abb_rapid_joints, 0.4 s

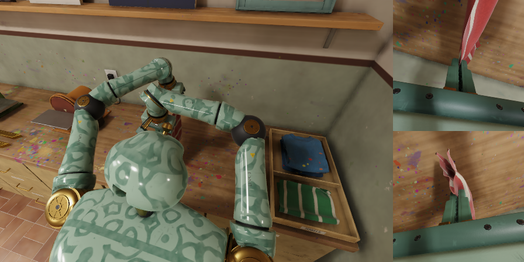R joints 133 -4 -85 83 -104 105 -123, 436 126 232, 18 15 -97, 0 99 15, 2. L joints 132 23 -101 67 141 -101 -105, 645 135 238, 26 -15 -95, 1 99 -15, 3. Torso joints 218. Base. Camera -17 -161 738, 70 22 -68, 28 -96 -1
T_ROB_R: MoveAbsJ [133.5,-4.1,-85.2,82.9,-104.3,105.3,-123.2], vmax, fine, tool0;
T_ROB_R: g_MoveTo 2.4;
T_ROB_L: MoveAbsJ [132.0,23.3,-101.1,67.2,140.9,-100.8,-104.6], vmax, fine, tool0;
T_ROB_L: g_MoveTo 2.9;
Set_torso [218.4];
Set_base [0.0,0.0,0.0];

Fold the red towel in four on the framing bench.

T_ROB_R: MoveAbsJ [128.9,4.8,-84.2,95.0,-106.0,101.0,-117.5], vmax, fine, tool0;
T_ROB_R: g_MoveTo 0.0;
T_ROB_L: MoveAbsJ [130.7,19.5,-102.9,67.8,138.9,-96.0,-103.3], vmax, fine, tool0;
T_ROB_L: g_MoveTo 0.1;
Set_base [0.0,0.1,0.0];
